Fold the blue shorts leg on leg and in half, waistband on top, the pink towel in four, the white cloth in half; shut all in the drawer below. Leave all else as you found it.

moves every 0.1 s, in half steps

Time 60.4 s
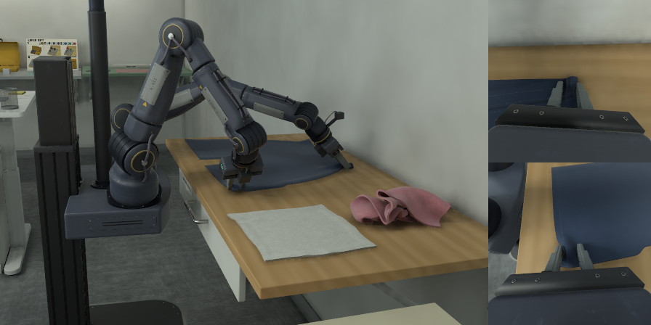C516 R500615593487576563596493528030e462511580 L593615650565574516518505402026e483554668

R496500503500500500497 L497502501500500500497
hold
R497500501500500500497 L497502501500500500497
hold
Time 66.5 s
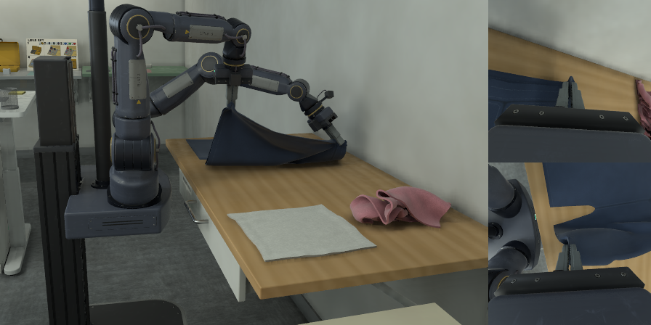C516 R495565635495597525598500520003e431504578 L589599660565574483525458413005e477541693

B499510500
B498522500
R495498506 B497535500
B497545499
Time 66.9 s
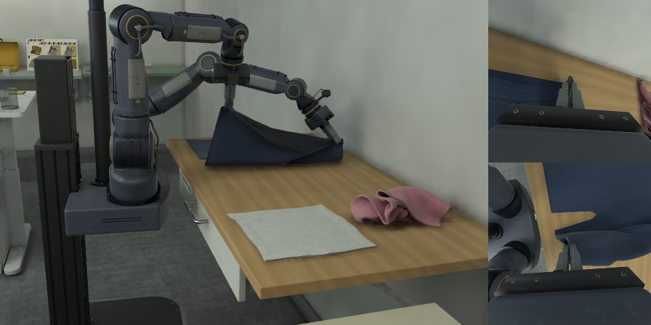C516 R492565642495597526598500520003e428504587 L587599668565574483525458413005e475541701

B496554499
B495560499
B495563500
B495563499
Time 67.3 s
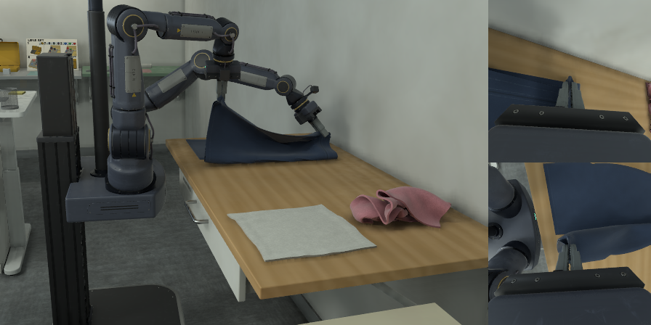C516 R485565667495597526598500520003e421504611 L580599692565574483525458413005e468541725

B495560499
B496555500
B497547500
B497536500
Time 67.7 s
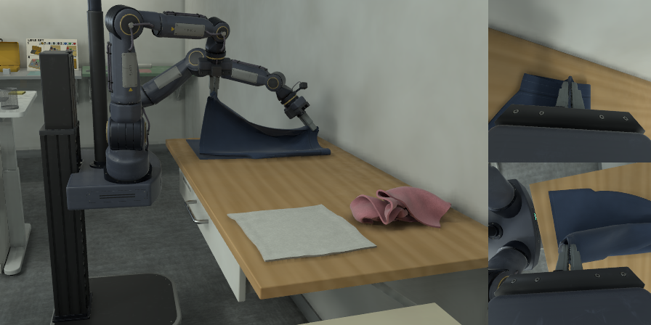C516 R479565690495597525598500520003e415504633 L574599715565574482525458413005e462542748

B498524500
B499511500
hold
hold
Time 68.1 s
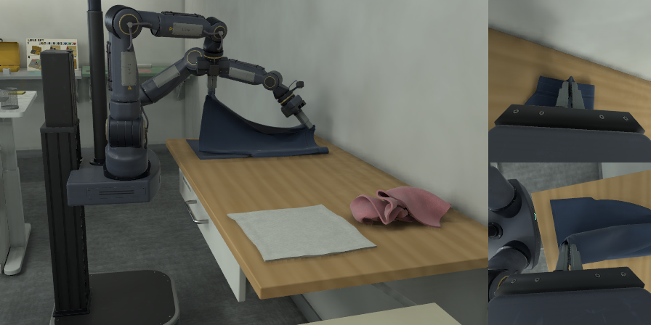C516 R477565695495597525598500520003e413504639 L572599720565574482525458413005e460542754

hold
hold
hold
hold
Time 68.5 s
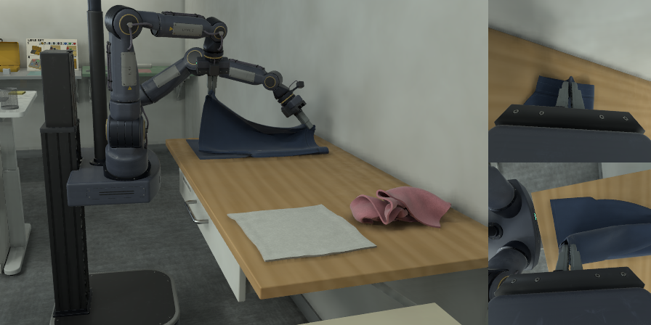C516 R477565695495597525598500520003e413504639 L572599720565574483525458413005e460541754

hold
hold
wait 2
R494504504498500499500 L497500501498500499500
R491510509494500499500 L496502503494500499500
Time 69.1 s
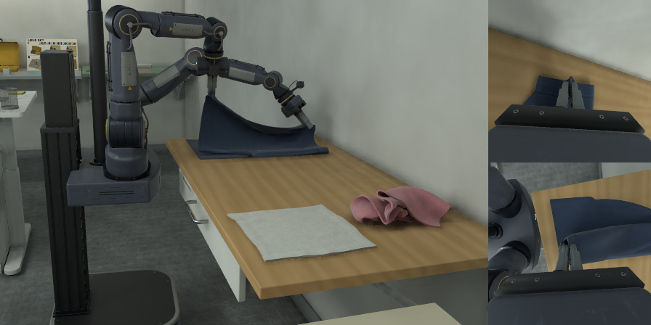C516 R477565695495597525598500520003e413504639 L572599720565574482525458413005e460541754

R488516514490500497500 L497506505490500497500
R484522519488500496500 L498508508488500496500
R479528523486500497500 L496510509486502497500
R478532527484500496500 L496510509484502496500
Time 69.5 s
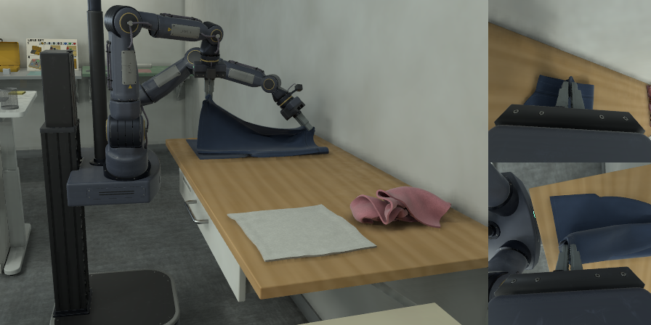C516 R474570699497599516598500520003e411504646 L572601721566571476524450417005e460542759

R478532527484500496500 L497510510484500496500
R479532525484500496500 L496510509484500496500
R479532525484500496500 L496512509484500496500
R478532527483502498500e484508559 L497510510482502496500
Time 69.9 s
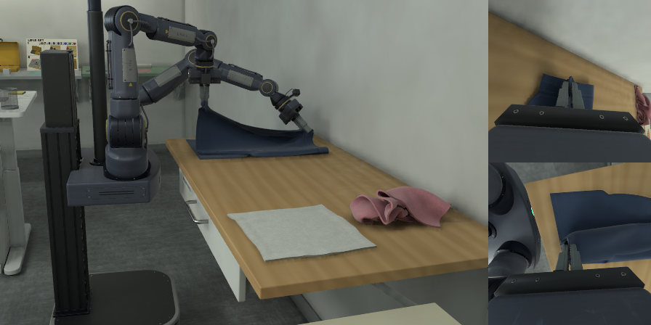C516 R470578705500600504598500520003e409504656 L571604724568566468522440423005e459544766

R478532527483500498500e483510561 L496512509482502496500
R478530527484500496500e485510557 L495510511484500496500
R479526523486500497500e487510549 L496510507486500497500
R482524518487500498500 L497508505486500497500
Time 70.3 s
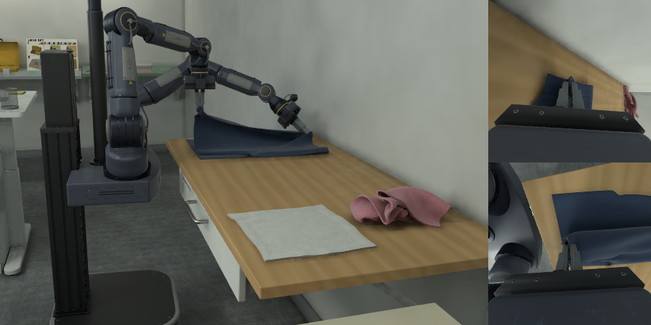C516 R465584711502600492598500520003e405506668 L571606726569560460520431431005e459549774

R487518513492500498500 L498506504490502497500
R491512509494500499500 L498502504494502499500
R494506504 L497500501496500498500
hold
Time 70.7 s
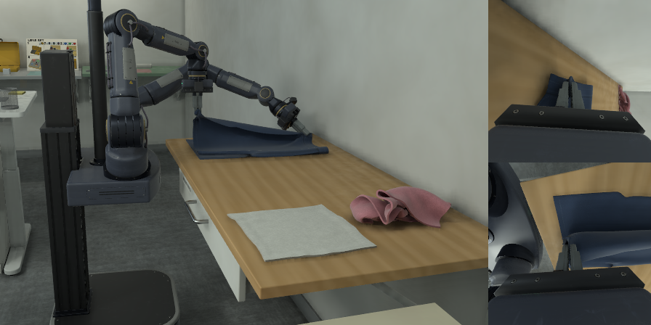C516 R464588713502599486598500520003e404508673 L571608727569557456519427435005e459552778

hold
hold
hold
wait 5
R496504503
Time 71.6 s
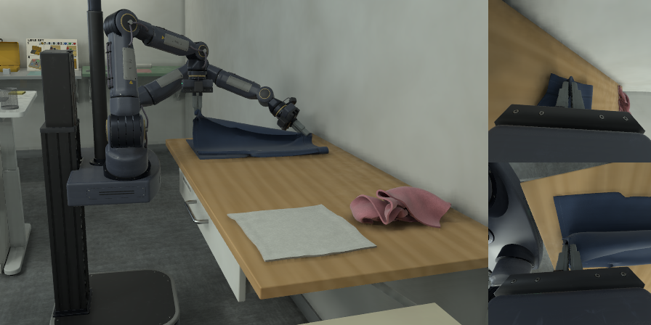C516 R464588713502599487598500520003e404508673 L571608727570557456519427435005e459552778

R495510506498500499500
R495518511
R493526514498500499500
R494532517498500499500
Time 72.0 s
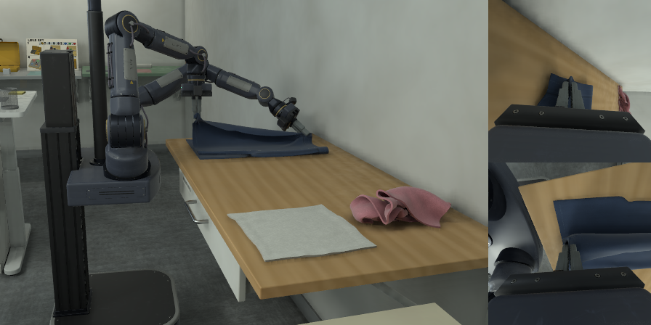C516 R463593716503599485598500520003e404509676 L571608727570557456519427435005e459552778

R493536519496500498500
R492538521
R493538523498498499500e498518539
R494538521496498500500
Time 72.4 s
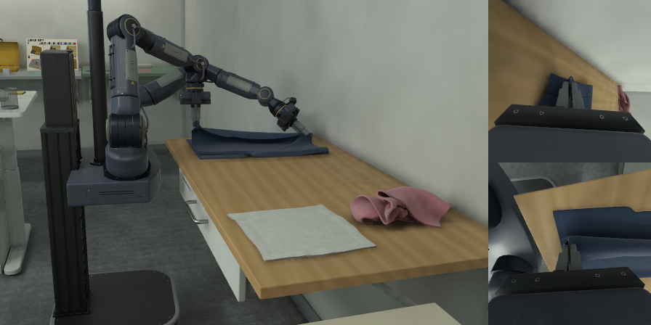C516 R462601721504598482598500521003e404512684 L571608727570557456519427435005e459552778

R494536521
R493532519498500499500
R492528516498500499500
R494522513
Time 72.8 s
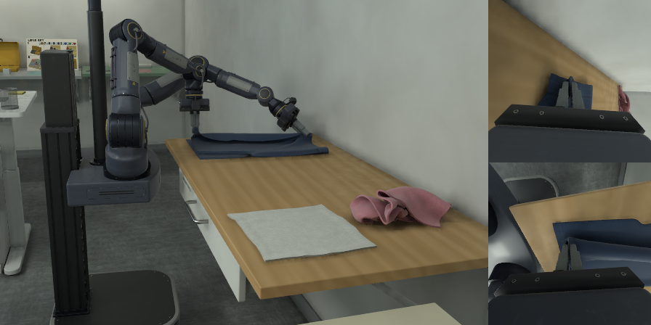C516 R461608725504598480598500521003e404516691 L571608727570557456519427435005e459552778

R496514507
R498506504
R497500501500500500500
hold
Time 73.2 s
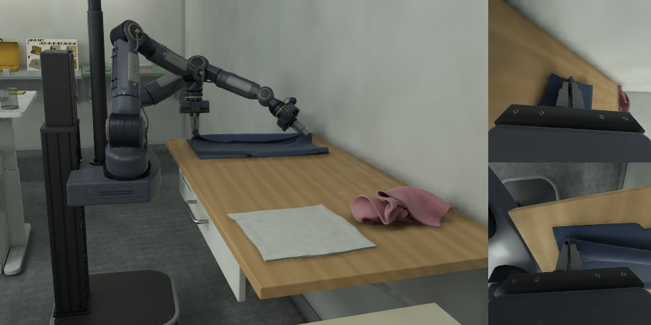C516 R460610726504598480598500521003e404517692 L571608727570557456519427435005e459552778

hold
hold
R499490493 L500494496502500501500
R501482489 L502488492
R504472482 L503480486504498500500
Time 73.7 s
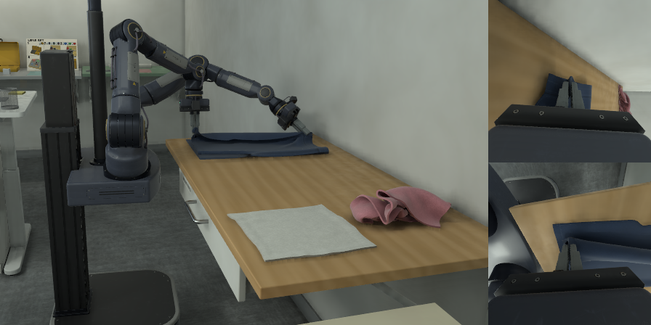C516 R461607725504598480598500521003e404516691 L571606726569558457519428434005e459551777

R505462476502500501500 L502476483506498501500
R505454471e496484469 L504472479508498502500
R509452469 L504472478511498501500
R510450467501500498500 L504470478511500501500
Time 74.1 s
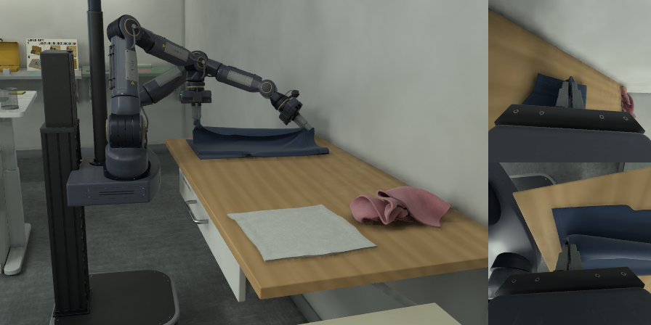C516 R463597719504598481598500521003e404512684 L572601722569561462520432429005e459546770

R509452464503500499500 L504472478511500501500
R510454462 L504474478511498501500
R511454461 L504474478510498503500
R510458462502500501500 L504478478510498503500
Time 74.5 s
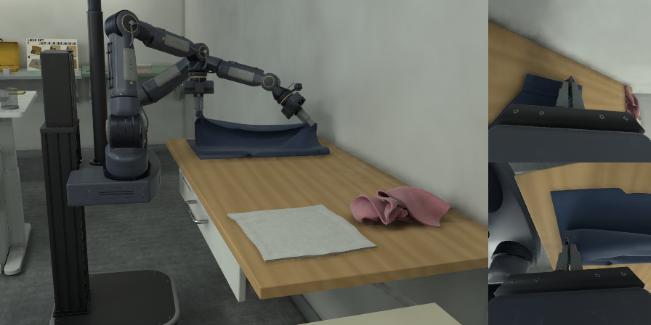C516 R465588711504598482598500521003e404508675 L573595717568565467522438425005e460543762

R512458463e503490468 L504480478509498500500
R512460459e502490470 L504480478509500500500
R512458457e504490466 L504480479508500502500
R513458451e506490461 L504482478506500501500
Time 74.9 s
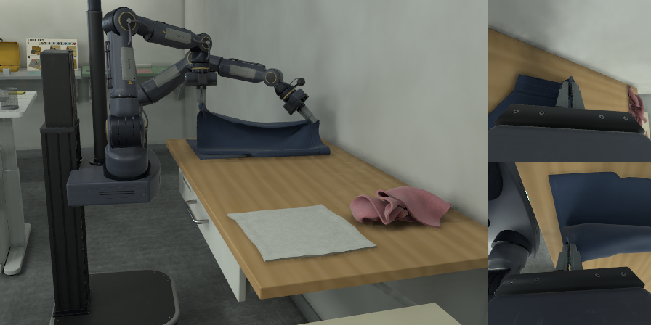C516 R469579702504599483598500522003e405506666 L575592713568567471523443421005e461542755

R516458445e506492456 L506484474506500501500
R518458437e508492453 L507482472
R518460437 L505484471504500500500
R518462442 L505484476504500500500
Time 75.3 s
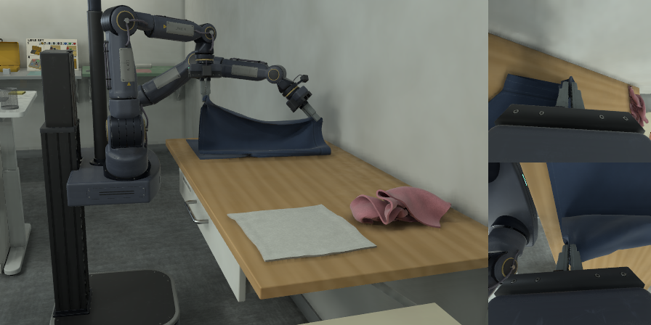C516 R473570689504599483598500521003e406504655 L576588707568569474523446419005e462544748

R515464447 L504486478505500503500
R512470454 L503490481505500503500
R507480468 L500492487
R503490486497500501500
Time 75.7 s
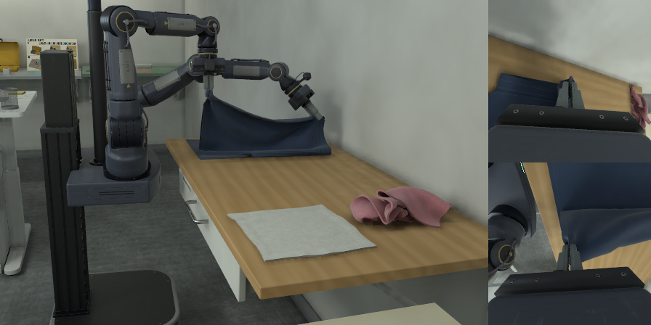C516 R476565681504599483598500522003e408503647 L577587703567570476524449418005e464547743

R496502504494500499500 L497500505496500498500
R487514530492500498500 L495512520491500496500
R480526548492500498500e487504558 L490520529487500496500
R477532555492500498500e485506566 L488524532484500496500
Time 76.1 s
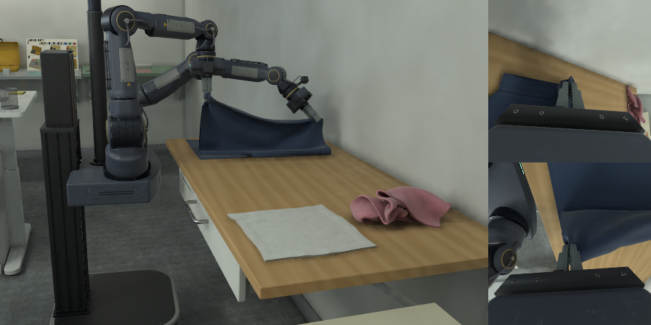C516 R473569688505597478598500522003e407504654 L576590707568567471523442421005e462544748

R477536555493502496500 L487524530486500497500
R478536549493502496500 L489522526488500496500
R480536544494500499500 L490522520490500497500
R482538540496500500500 L492522521492500498500
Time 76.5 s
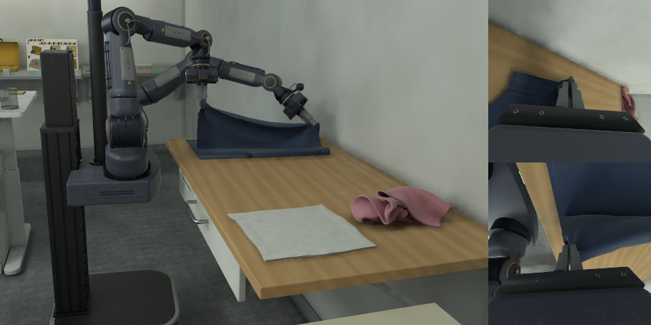C516 R469577698506596472598500521003e404506666 L575595713570563465521436427005e461544758

R483540538496500498500 L493520519492502498500
R482542536495500497500 L494520517492502498500
R483542534494500499500e493518550 L493518514491502500500
R485544530494500499500e493520550 L494518513491500500500
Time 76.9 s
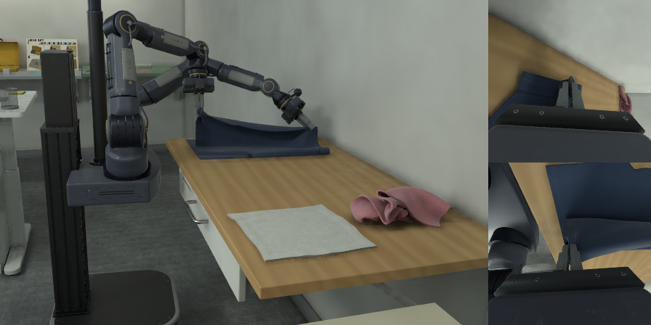C516 R466587706507594468598500521003e403509676 L574600717570560461520431430005e461546765

R487544531e496520545 L496520513492500498500
R487546527498500499500 L496518513
R487548525498500499500 L494516513496502500500
R487550521496500498500 L496514509496502500500
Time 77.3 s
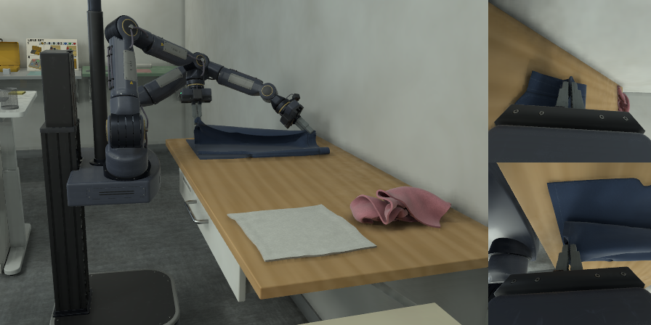C516 R464597712508594466598500521003e402513685 L573604720570558458520428433005e461548770

R488550519 L497516510
R489548517497500501500e520510523 L496514507498500499500
R491542513 L496512507498500499500
R494532508 L498508504497500501500
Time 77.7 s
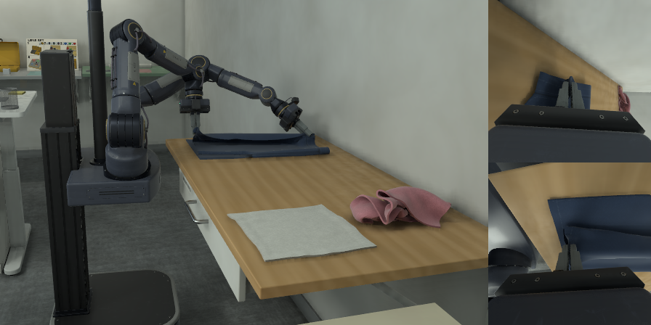C516 R462607716508593464598500522003e404516691 L572607722570557457519427434005e461551773

R496522504 L497504501
L498500499498500499500
R496502498
hold
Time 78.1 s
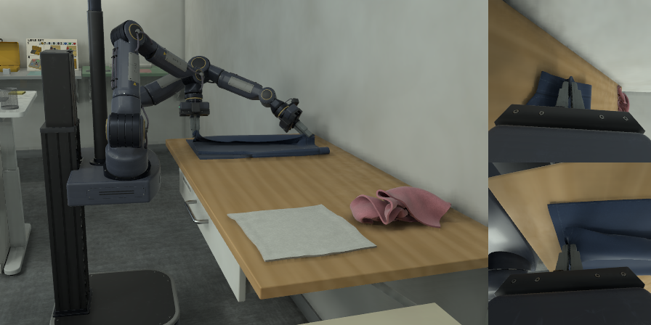C516 R462609716508593464598500522003e405517693 L572608722570557456519427435005e461552774

hold
R498498499
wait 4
R499490497 L499492497
R499478493 L500488496
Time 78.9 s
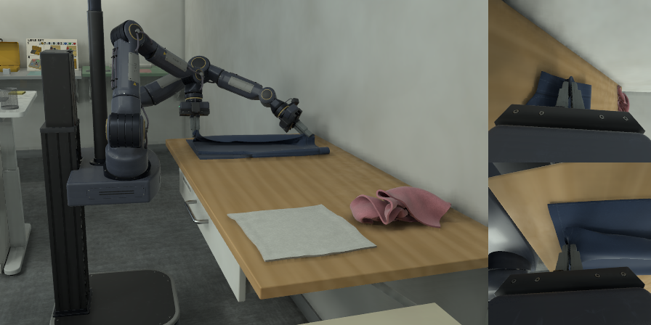C516 R462609716508593464598500522003e405517692 L572607722570557456519427435005e461551774

R501464489503500499500 L501482494503500499500
R503454486504500500500 L500478491
R504446482504500502500 L502474487
R504440478504500502500e498480459 L502472487501498498500
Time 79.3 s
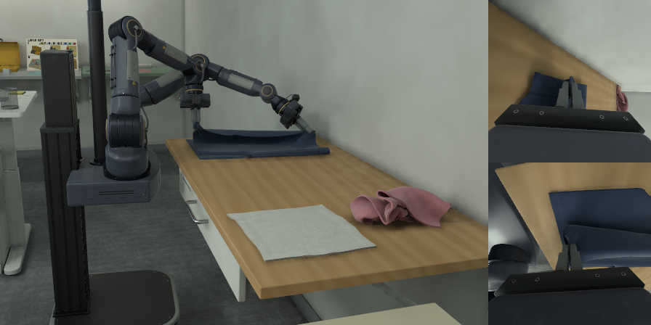C516 R463599713507594466598500522003e405513685 L573603720570557457519427434005e461549771

R506440474506500501500e497480456 L502472487
R507440472506500501500 L501470485503498499500
R508444470504500502500 L504472484
R506446470504498502500 L502474483
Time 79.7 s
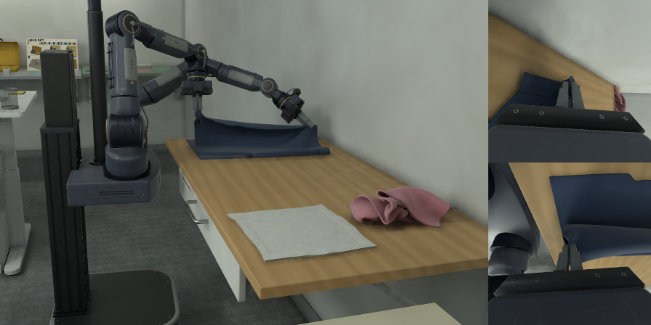C516 R465587708507595470598500522003e405508675 L574597717571558459519428433005e460546767

R506448470504498500500 L502476483501498498500
R507452468504500500500 L503476481
R509454464504500502500 L503476481503498499500
R509456464504500502500e503492463 L504478479
